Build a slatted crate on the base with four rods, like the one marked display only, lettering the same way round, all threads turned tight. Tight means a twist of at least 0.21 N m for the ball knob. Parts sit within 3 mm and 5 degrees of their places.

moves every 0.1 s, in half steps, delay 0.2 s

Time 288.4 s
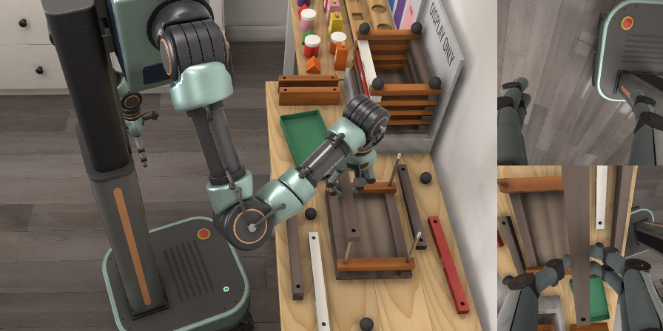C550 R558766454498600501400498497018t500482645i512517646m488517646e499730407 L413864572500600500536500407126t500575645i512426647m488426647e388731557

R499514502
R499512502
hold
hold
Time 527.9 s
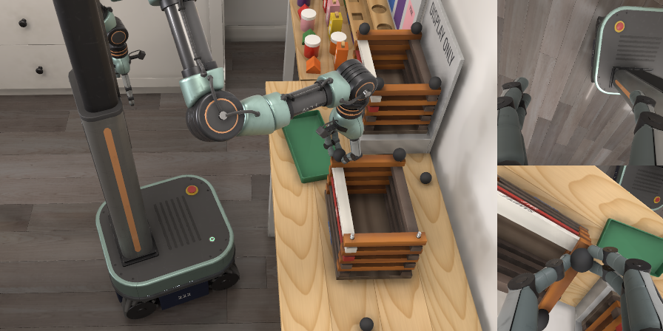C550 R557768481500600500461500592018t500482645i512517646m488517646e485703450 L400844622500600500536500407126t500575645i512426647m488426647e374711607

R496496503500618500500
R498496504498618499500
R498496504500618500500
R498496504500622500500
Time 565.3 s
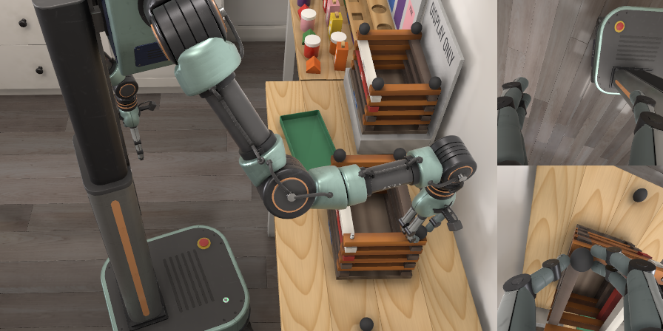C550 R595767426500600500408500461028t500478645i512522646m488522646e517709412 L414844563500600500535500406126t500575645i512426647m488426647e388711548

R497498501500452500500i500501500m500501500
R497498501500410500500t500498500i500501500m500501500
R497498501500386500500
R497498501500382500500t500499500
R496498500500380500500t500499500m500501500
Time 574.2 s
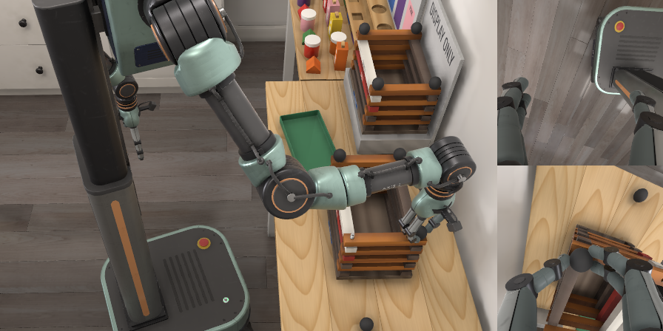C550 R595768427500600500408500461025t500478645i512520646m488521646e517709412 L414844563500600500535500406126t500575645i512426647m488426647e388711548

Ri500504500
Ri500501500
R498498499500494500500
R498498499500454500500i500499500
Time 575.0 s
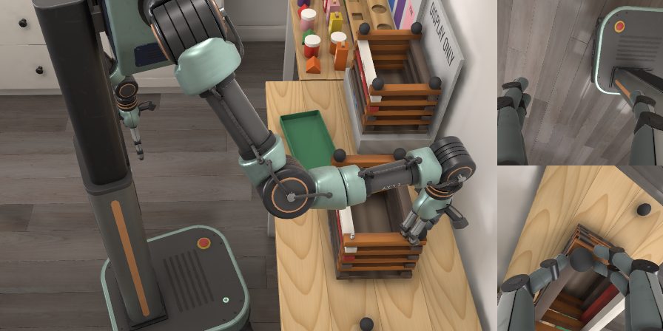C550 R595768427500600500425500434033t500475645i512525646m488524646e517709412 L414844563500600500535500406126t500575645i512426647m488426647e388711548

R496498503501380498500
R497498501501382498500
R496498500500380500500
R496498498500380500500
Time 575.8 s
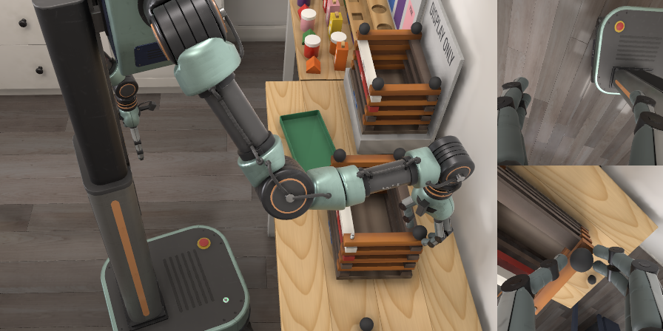C550 R595768427500600500574500433033t500475645i512525646m488524646e517710412 L414844563500600500535500406126t500575645i512426647m488426647e388711548

R498498499500380500500
R498498499500382500500
R498498499500382500500
R498498499500380500500
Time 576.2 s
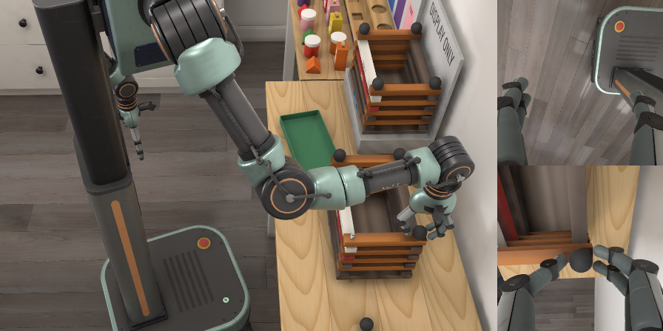C550 R595768426500600500599500512033t500475645i512525646m488524646e517710412 L414844563500600500535500406126t500575645i512426647m488426647e388711548

R498498499500382500500
R500498500500382500500
R500498500500382500500
R500498500500378500500
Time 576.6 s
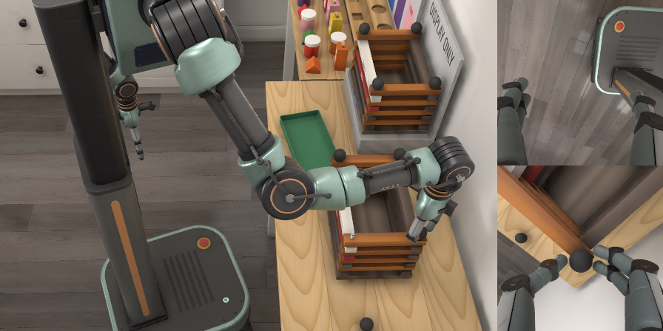C550 R595768426500600500557500582033t500475645i512525646m488524646e517709412 L414844563500600500535500406126t500575645i512426647m488426647e388711548

R500498500500378500500
R500498500500378500500
R499498502500380500500
R499498502500380500500
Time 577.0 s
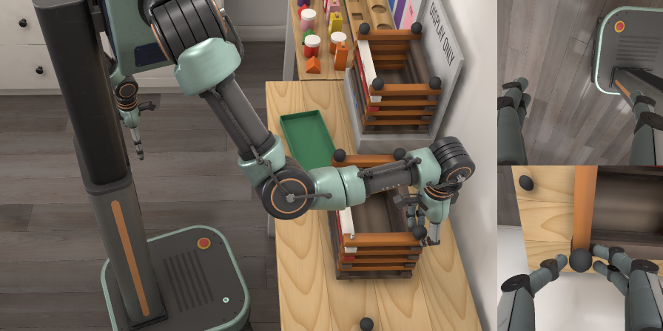C550 R595768426500600500476500597033t500475645i512525646m488524646e517709412 L414844563500600500535500406126t500575645i512426647m488426647e388711548

R499498502500380500500
R499498502500380500500
R498498504500388500500
R499498502500428500500
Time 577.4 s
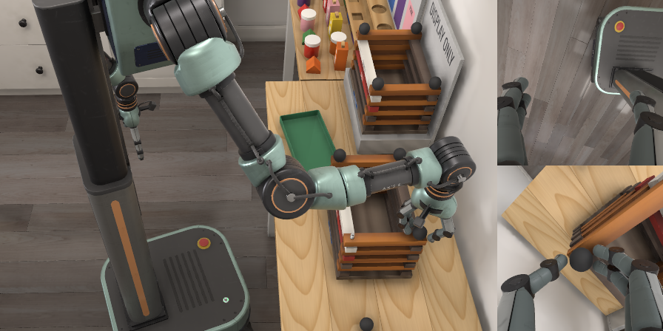C550 R595768426500600500412500547033t500475645i512525646m488524646e517709412 L414844563500600500535500406126t500575645i512426647m488426647e388711548

R497498501500470500500
hold
hold
hold
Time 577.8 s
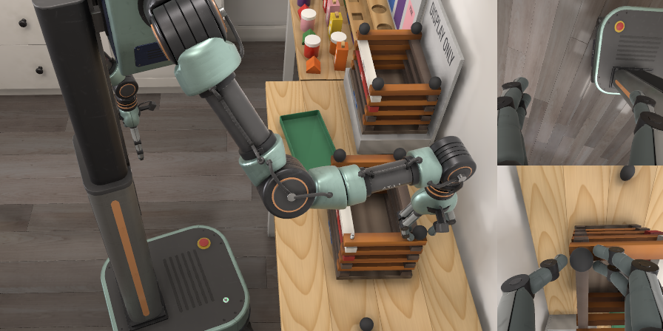C550 R595768426500600500400500495033t500475645i512525646m488524646e517709412 L414844563500600500535500406126t500575645i512426647m488426647e388711548

hold
Rt500508500i500492500m500492500
Rt500503500i500498500m500498500
Rt500513496i500491498m500491498
Rt500499500i500495500m500496500
Ri500501501
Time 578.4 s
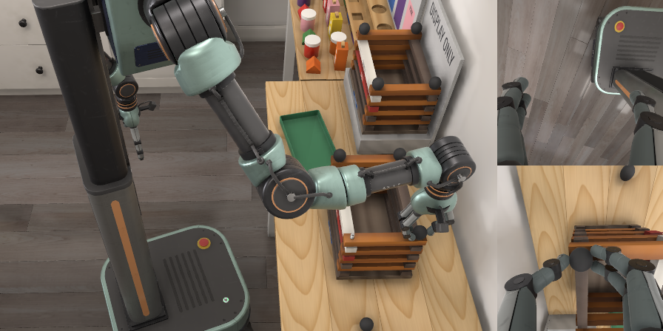C550 R595768426500600500400500495025t500478646i512521646m488520646e517709412 L414844563500600500535500406126t500575645i512426647m488426647e388711548

Rt500510497i500494498m500495498
Rt500523490i500485494m500487494
R500498500t500531484i500478490m500480491
R498496499500526500500t500529485i500479491
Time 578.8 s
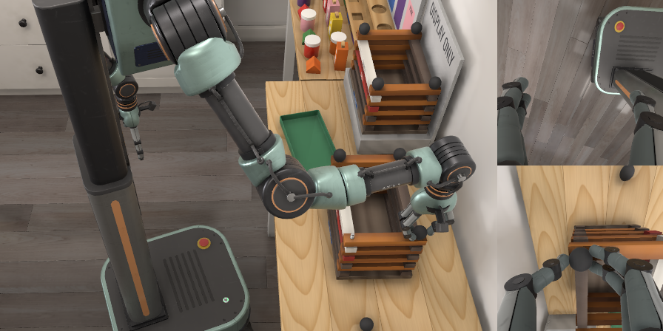C550 R595768426500600500400500495023t500479645i512519647m488518646e517709412 L414844563500600500535500406126t500575645i512426647m488426647e388711548

R498496499500570500500i500478491m500480492
R497496496501604498500
R496496498501616498500
R496496498500622500500
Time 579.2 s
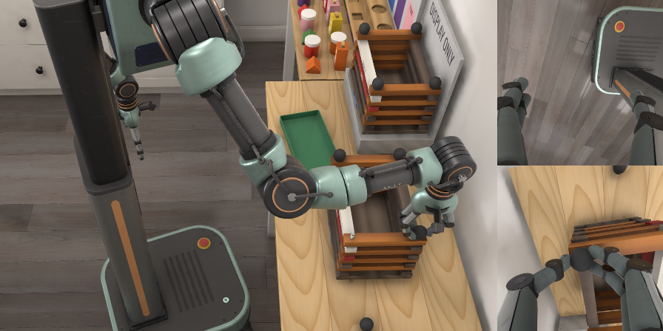C550 R595768426500600500401500517019t500482644i512519646m488517645e517709412 L414844563500600500535500406126t500575645i512426647m488426647e388711548

R496496498499620502500
R496496500500620500500
R496496500498620499500
R496496500500618500500
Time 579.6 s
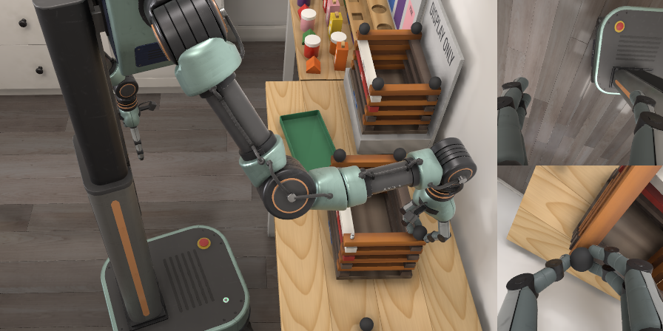C550 R595768426500600500446499584019t500482644i512519646m488517645e517709412 L414844563500600500535500406126t500575645i512426647m488426647e388711548

R495496502500620500500
R495496502500618500500
R496496503500622500500
R496496503500622500500
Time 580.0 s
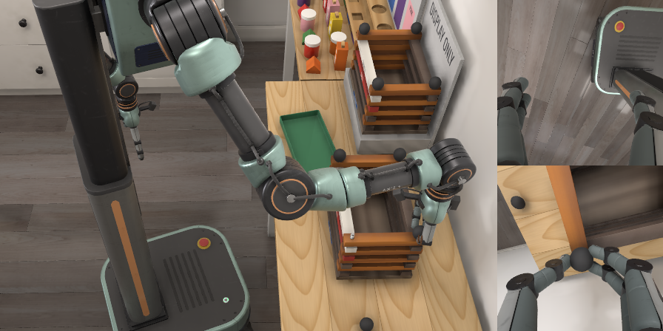C550 R595768426500600500527500596019t500482644i512518646m488517645e517709411 L414844563500600500535500406126t500575645i512426647m488426647e388711548

R496496503500620500500
R498496504500620500500
R498496504500620500500
R500496504500620500500
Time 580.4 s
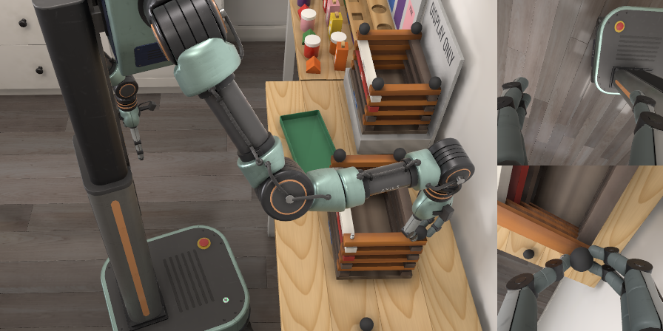C550 R595768426500600500590500543019t500482644i512518646m488517645e516709411 L414844563500600500535500406126t500575645i512426647m488426647e388711548

R500496504500622500500
R500496504500622500500
R501496503500620500500
R501496503500618500500
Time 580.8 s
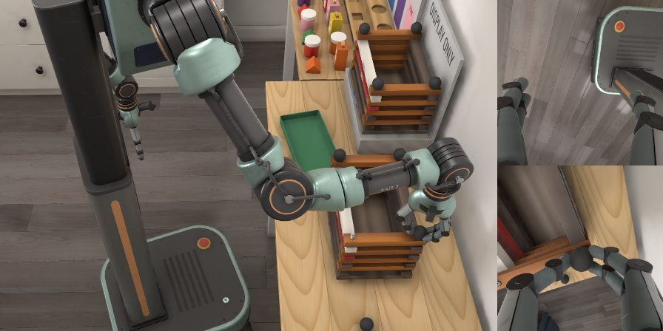C550 R594768426500600500592500461019t500482644i512518646m488517645e516710411 L414844563500600500535500406126t500575645i512426647m488426647e388711548

R501496503500620500500
R502496501500618500500
R502496501500622500500
R503496499500622500500
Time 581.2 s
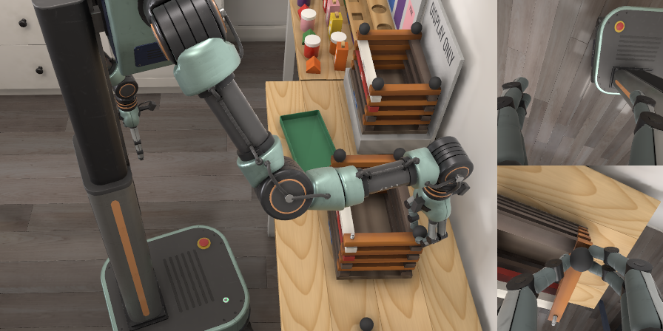C550 R595768427500600500522500402019t500482644i512518646m488517645e516710412 L414844563500600500535500406126t500575645i512426647m488426647e388711548

R503496499500620500500
R501496498500620500500
R501496498500620500500
R499496497500594500500
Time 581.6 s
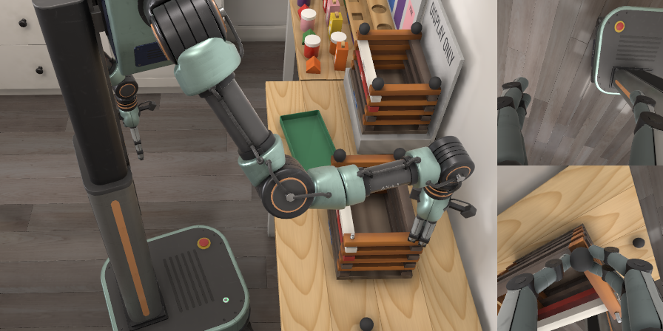C550 R595768427500600500449500414019t500482644i512518646m488517645e517710413 L414844563500600500535500406126t500575645i512426647m488426647e388711548

R499496497501548498500
hold
hold
hold
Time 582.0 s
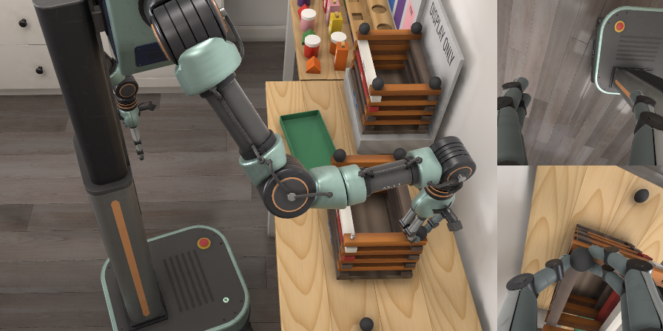C550 R595768427500600500408500461019t500482644i512519646m488517645e517709412 L414844563500600500535500406126t500575645i512426647m488426647e388711548

Rt500514495i500488496m500490497
Rt500500501i500499500m500499500
Rt500499500i500501500m500501500
Rt500498500i500502500m500502500
Rt500497499i500503500m500503500
Rt500498499
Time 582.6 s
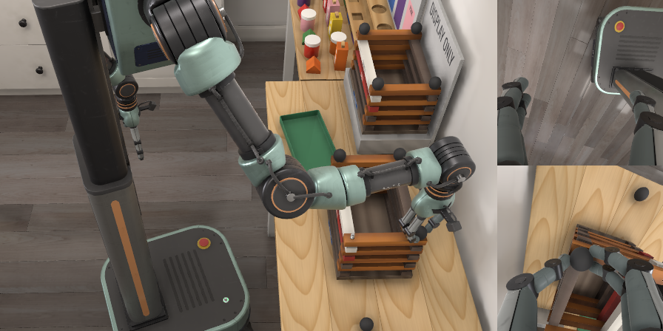C550 R595768427500600500408500461023t500480645i512520646m488518646e517709412 L414844563500600500535500406126t500575645i512426647m488426647e388711548

Rm500502499
hold
R497498501500474500500t500499501i500501500m500502500
R496498503500430500500t500498501m500502501
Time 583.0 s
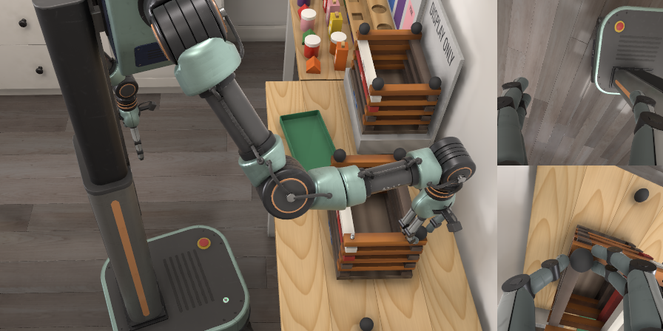C550 R596768426501600500408501461028t500477644i512523646m488521646e517709412 L414844563500600500535500406126t500575645i512426647m488426647e388711548

R496498503500396500500i500501500m500502501
R496498503500382500500i500501500m500502501
R497498501500382500500t500499500
R497498501500380500500
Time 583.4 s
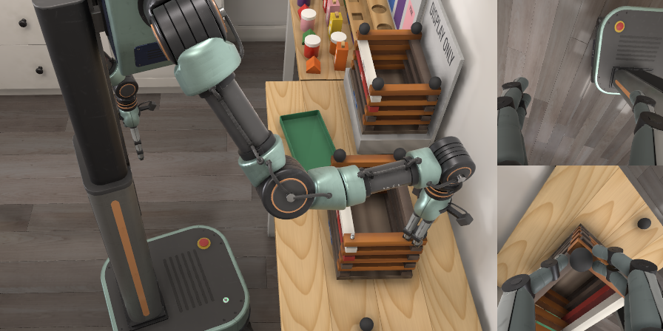C550 R595768427500600500440500420031t500475645i512524647m488523646e517709412 L414844563500600500535500406126t500575645i512426647m488426647e388711548

R497498501500382500500
R497498501500378500500
R496498500500380500500
R496498500501382498500
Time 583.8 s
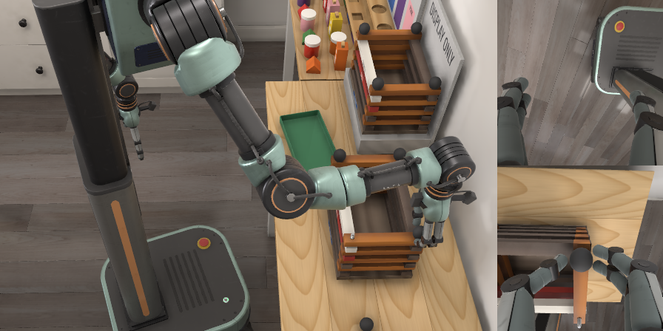C550 R595768427500600500520500402032t500475645i512524647m488524647e517709412 L414844563500600500535500406126t500575645i512426647m488426647e388711548

R496498498501382498500
R498498499500382500500
R498498499500382500500
R498498499500378500500
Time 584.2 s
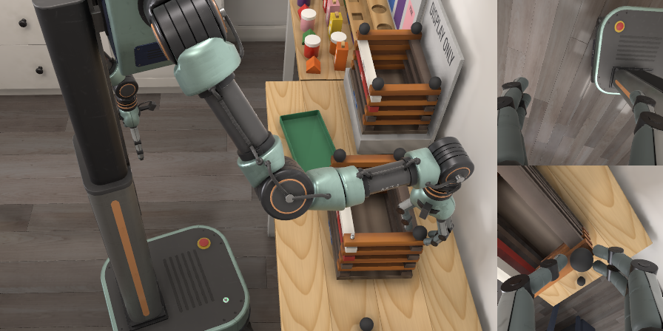C550 R595768426500600500591500459033t500475645i512524647m488524647e517709412 L414844563500600500535500406126t500575645i512426647m488426647e388711548

R498498499500380500500
R498498499500380500500
R500498500501380498500
R498498499501382498500
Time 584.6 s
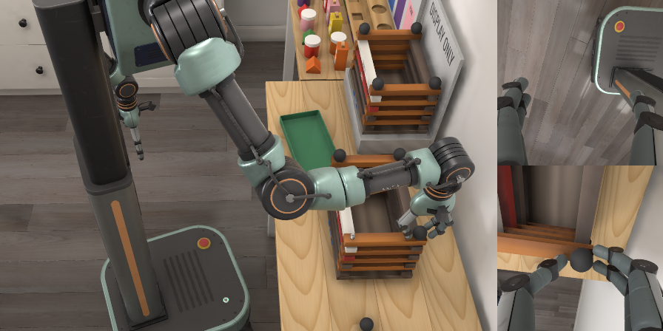C550 R595768426500600500591500542033t500475645i512524647m488524647e517709412 L414844563500600500535500406126t500575645i512426647m488426647e388711548

R498498499500382500500
R500498500500382500500
R502498501500380500500
R500498500500382500500
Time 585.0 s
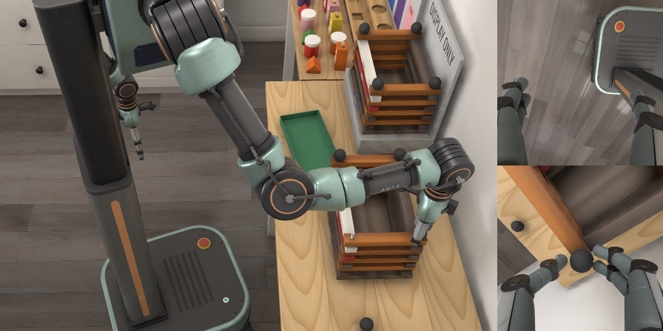C550 R595768426500600500539500592033t500475645i512524647m488524647e516709411 L414844563500600500535500406126t500575645i512426647m488426647e388711548

R500498500498380499500
R499496502501380498500
R499496502501380498500
R499498502500380500500
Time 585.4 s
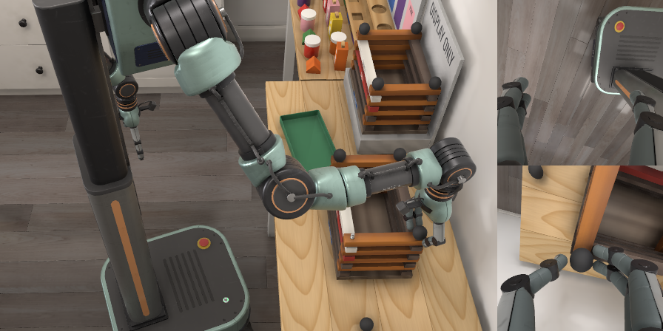C550 R595768426500600500448500585033t500475645i512524647m488524647e517709412 L414844563500600500535500406126t500575645i512426647m488426647e388711548

R499500502498380499500
R499498502500382500500
R497498501500408500500
R497498501500450500500
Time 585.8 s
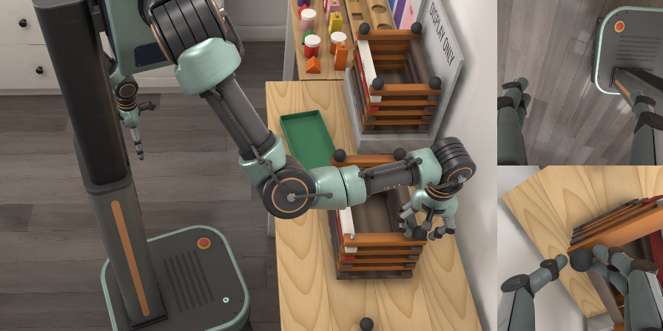C550 R595768426500600500404500527033t500475645i512524647m488524647e517709412 L414844563500600500535500406126t500575645i512426647m488426647e388711548

R497498501
hold
hold
Rt500508500i500495500m500495500
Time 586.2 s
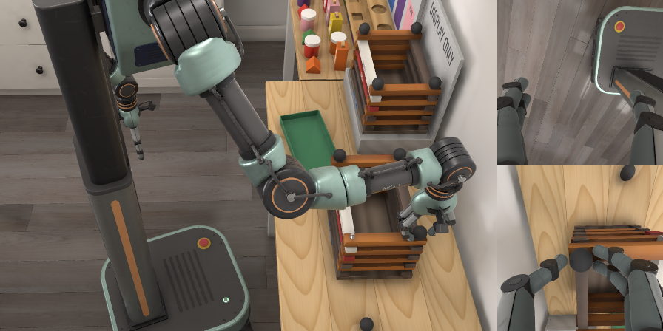C550 R595768426500600500400500495033t500475645i512524647m488524647e517709412 L414844563500600500535500406126t500575645i512426647m488426647e388711548

Rt500510500
Rt500505500i500495500m500494500
Rt500499500i500495500m500494500
Ri500495500m500499500
Rt500507498i500496499m500495498
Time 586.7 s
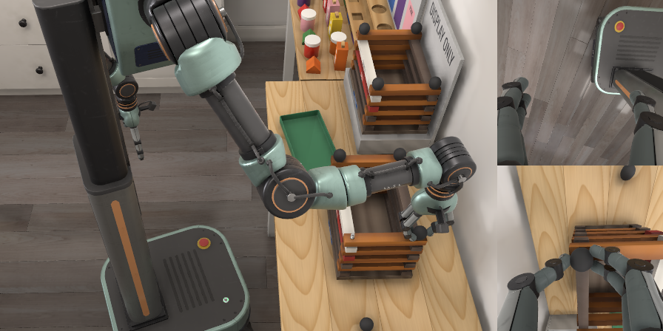C550 R595768426500600500400500496023t500479646i512519647m488520647e517709412 L414844563500600500535500406126t500575645i512426647m488426647e388711548

Rt500520492i500489496m500487495
Rt500529486i500482492m500480492
R500498500500524500500t500523490i500486494m500484494
R498496499500570500500i500485494m500483494
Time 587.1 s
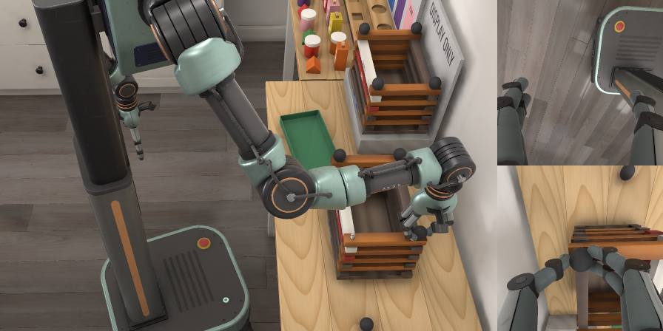C550 R595768426500600500400500496019t500481645i512517647m488518647e517709412 L414844563500600500535500406126t500575645i512426647m488426647e388711548

R498496499500604500500
R497498501500616500500
R497496501500618500500
R496496500498620499500
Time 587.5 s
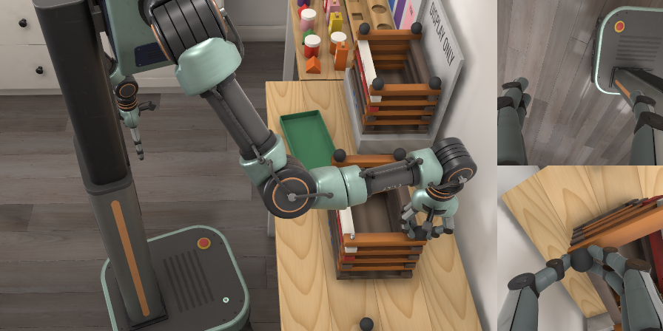C550 R596768426499600500411499546018t500482645i512517646m488518647e517709412 L414844563500600500535500406126t500575645i512426647m488426647e388711548

R497498501498620499500
R497498501500622500500
R497496501501618498500
R497498501500620500500t500524489i500483493m500482493
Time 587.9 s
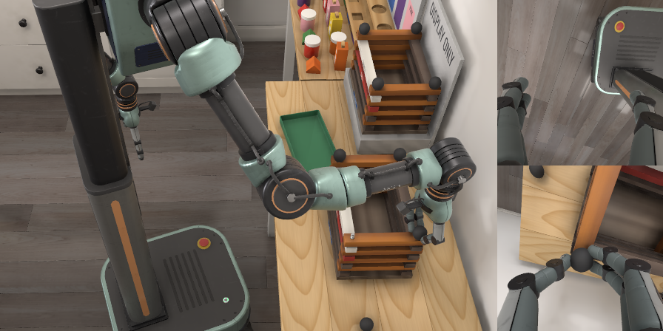C550 R595768426500600500475500597018t500482645i512517646m488518646e517709412 L414844563500600500535500406126t500575645i512426647m488426647e388711548

R496498503500620500500t500521491i500485494m500484494
R496496503500620500500
R498496504500618500500t500523489i500483493m500482493
R498498504500620500500t500525488i500482492m500481492
